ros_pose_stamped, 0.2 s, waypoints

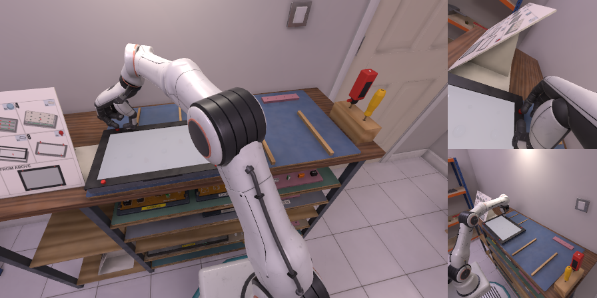R 664 402 54, 2 4 -100, 37 93 4, 6, tips 24 47 155, 25 87 160, 9 61 105, -14 57 94, -30 55 84. Base. Head -11 46. Camera 21 141 538, 68 -14 -72, -20 -98 0
pose: {position: {x: 0.6645, y: 0.4019, z: 0.0538}, orientation: {x: 0.186, y: 0.982, z: 0.021, w: 0.006}}
gripper: {position: 0.0060}
thumb: {thumb_x: 0.0240, thumb_y: 0.0471, thumb_z: 0.1548}
index: {index_x: 0.0247, index_y: 0.0873, index_z: 0.1602}
middle: {middle_x: 0.0089, middle_y: 0.0615, middle_z: 0.1055}
ring: {ring_x: -0.0137, ring_y: 0.0573, ring_z: 0.0937}
little: {little_x: -0.0304, little_y: 0.0549, little_z: 0.0842}
base: {forward: 0.0000, left: 0.0000, turn_left: 0.000}
head: {pan: -0.200, tilt: 0.801}

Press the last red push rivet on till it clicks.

pose: {position: {x: 0.6647, y: 0.4022, z: 0.0527}, orientation: {x: 0.187, y: 0.982, z: 0.020, w: 0.007}}
gripper: {position: 0.0070}
thumb: {thumb_x: 0.0240, thumb_y: 0.0470, thumb_z: 0.1548}
index: {index_x: 0.0237, index_y: 0.0890, index_z: 0.1599}
middle: {middle_x: 0.0088, middle_y: 0.0616, middle_z: 0.1057}
ring: {ring_x: -0.0137, ring_y: 0.0573, ring_z: 0.0939}
little: {little_x: -0.0301, little_y: 0.0552, little_z: 0.0836}
base: {forward: -0.0001, left: 0.0001, turn_left: 0.000}
